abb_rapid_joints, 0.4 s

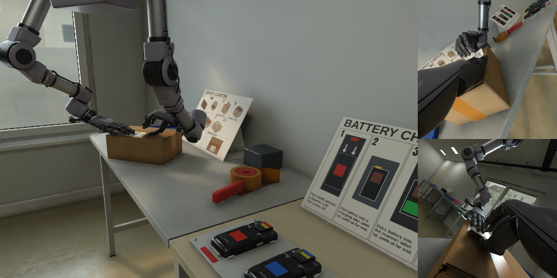R joints -7 2 51 -100 95 43, 205 -19 136, -15 73 -66, -13 65 75, 23, tips 15 26 123, 22 64 125, 5 64 125, -12 65 122, -32 64 110. L joints -35 7 98 70 -57 -102, 147 144 66, 11 -27 -96, -34 89 -29, 31, tips 56 -104 75, 30 -144 95, 5 -155 100, -20 -145 97, -44 -122 85. Torso joints 712. Base. Camera -762 -836 434, 85 46 -26, 48 -88 1
T_ROB_R: MoveAbsJ [-7.5,1.7,51.2,-99.9,95.4,42.9], vmax, fine, tool0;
T_ROB_R: g_MoveTo 22.9;
T_ROB_R: Set_thumb [15.2,26.4,123.1];
T_ROB_R: Set_index [22.0,64.5,125.2];
T_ROB_R: Set_middle [5.0,64.1,125.5];
T_ROB_R: Set_ring [-12.3,64.6,121.6];
T_ROB_R: Set_little [-31.7,64.4,109.6];
T_ROB_L: MoveAbsJ [-35.3,7.4,98.3,69.8,-57.2,-102.0], vmax, fine, tool0;
T_ROB_L: g_MoveTo 31.0;
T_ROB_L: Set_thumb [55.6,-103.6,74.6];
T_ROB_L: Set_index [30.4,-144.3,95.2];
T_ROB_L: Set_middle [5.0,-154.8,99.9];
T_ROB_L: Set_ring [-20.2,-145.3,97.1];
T_ROB_L: Set_little [-44.2,-121.8,85.1];
Set_torso [712.2];
Set_base [0.0,0.0,0.0];

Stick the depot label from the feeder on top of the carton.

T_ROB_R: MoveAbsJ [-8.2,3.8,54.1,-98.2,96.8,44.8], vmax, fine, tool0;
T_ROB_R: g_MoveTo 27.7;
T_ROB_R: Set_thumb [15.8,21.9,125.0];
T_ROB_R: Set_index [22.0,64.6,125.2];
T_ROB_R: Set_middle [5.0,64.4,125.6];
T_ROB_R: Set_ring [-12.7,64.8,121.6];
T_ROB_R: Set_little [-32.0,65.2,109.6];
T_ROB_L: MoveAbsJ [-35.3,6.8,98.4,67.7,-57.2,-100.9], vmax, fine, tool0;
T_ROB_L: g_MoveTo 16.1;
T_ROB_L: Set_index [30.4,-142.2,98.5];
T_ROB_L: Set_middle [5.0,-146.9,109.0];
T_ROB_L: Set_ring [-20.2,-143.1,99.6];
T_ROB_L: Set_little [-44.3,-121.8,85.1];
Set_base [0.0,0.1,0.0];
